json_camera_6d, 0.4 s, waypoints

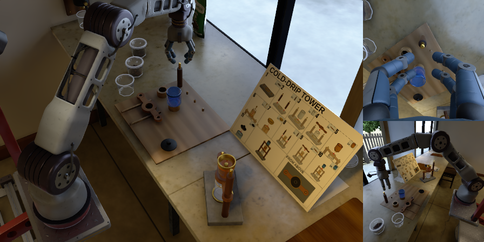R -6 -250 1529, 0 71 71, 100 0 -1, 32, tips 18 -24 146, 18 24 147, -18 24 146, -18 -23 146. Base. Camera 1089, 0 -70 -71
{"arm": {"position": [-0.006, -0.250, 1.529], "rotation": [0.003, -0.708, 0.707, 1.000, -0.001, -0.006], "gripper": 0.032, "thumb": [0.018, -0.024, 0.146], "index": [0.018, 0.024, 0.147], "middle": [-0.018, 0.024, 0.146], "ring": [-0.018, -0.023, 0.146]}, "base": [0.000, 0.000, 0.000]}

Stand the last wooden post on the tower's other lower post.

{"arm": {"position": [-0.007, -0.245, 1.545], "rotation": [0.003, -0.710, 0.704, 1.000, -0.003, -0.007], "gripper": 0.032, "thumb": [0.019, -0.024, 0.146], "index": [0.018, 0.024, 0.146], "middle": [-0.018, 0.023, 0.146], "ring": [-0.018, -0.024, 0.146]}, "base": [0.000, 0.001, 0.000]}
